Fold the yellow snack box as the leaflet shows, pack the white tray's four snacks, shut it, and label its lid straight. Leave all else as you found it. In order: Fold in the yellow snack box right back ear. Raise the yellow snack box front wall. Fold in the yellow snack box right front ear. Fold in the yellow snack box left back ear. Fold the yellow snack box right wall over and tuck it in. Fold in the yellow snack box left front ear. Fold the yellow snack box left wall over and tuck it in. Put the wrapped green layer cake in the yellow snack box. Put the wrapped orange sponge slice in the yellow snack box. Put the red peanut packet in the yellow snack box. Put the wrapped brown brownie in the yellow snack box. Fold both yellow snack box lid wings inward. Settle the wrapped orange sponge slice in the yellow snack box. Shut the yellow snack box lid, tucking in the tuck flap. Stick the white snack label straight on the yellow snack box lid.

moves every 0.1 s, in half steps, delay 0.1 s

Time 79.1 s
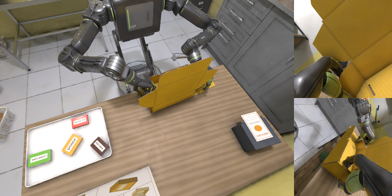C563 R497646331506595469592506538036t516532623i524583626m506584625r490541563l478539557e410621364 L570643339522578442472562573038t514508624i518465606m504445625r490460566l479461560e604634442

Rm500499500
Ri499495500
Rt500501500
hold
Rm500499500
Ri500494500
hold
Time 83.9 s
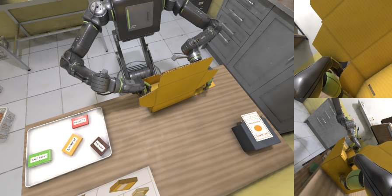C563 R496646331541590486583470547003t516547621i523565624m505566623r490543557l478541552e405632369 L570643339522578442472562573038t514508624i518465606m504445625r490460566l479461560e604634442

R502500499504496493500t504528484i499484495m500490496r500501499l500501499
R502500499504496493500
R502500499504498493500
R502500499504498493500
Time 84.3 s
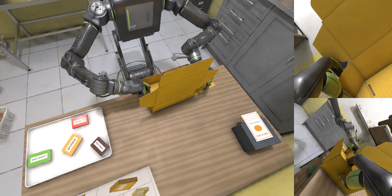C563 R496646330544589488581466548004t517547621i524566625m506567623r490543556l478542551e405633369 L570643339522578442472562573038t514509624i518465606m504445625r490460566l479461560e604634442

hold
hold
R502496499501498496500
R502498499
R504498499500498500500t503528483
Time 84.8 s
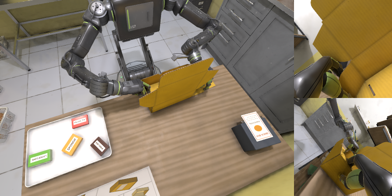C563 R496646330546588489580464547004t517547621i524566625m506567623r490543556l478542551e405633369 L570643339522578442472562573038t514508624i518465606m504445625r490460566l479461560e604634442

R506500500495502509500
R508502502491506516500e498476493
R508506502492508523500
R508508502491508524500
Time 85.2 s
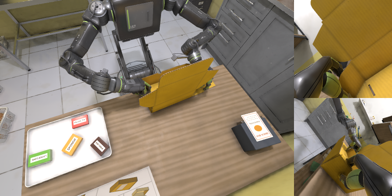C563 R496646331536592483585475546003t517548621i524566625m506567623r490543556l478542551e405631368 L570643339522578442472562573038t514508624i518465606m504445625r490460566l479461560e604634442

R510510501489508524500
R510512501489508526500t503529482i497482494m500488495
R510516501490508528500
R510518501492508527500
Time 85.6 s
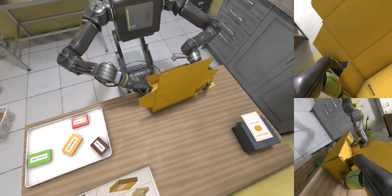C563 R496646331517595473591495541003t517548621i524566625m506566623r491543554l478542550e407624366 L570643339522578441472563573038t514508624i519465606m504445625r490460566l479461560e604634442

R509518498495504517500
R507520498
Rt503531481i498484495m499491497
hold
Lt501500500i501497505m500491500
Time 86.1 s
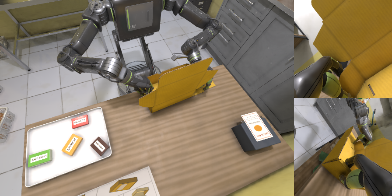C563 R496646331511595470592502539003t516546622i523565625m506565622r490543556l478542551e409623365 L570643339522578441472563573038t514508624i519465606m504445625r490460566l479461560e604634442

Lt501500500i503488509
Lt500501500i503488509m500491500
Lt501501500i502487509m500494501
Li500486507
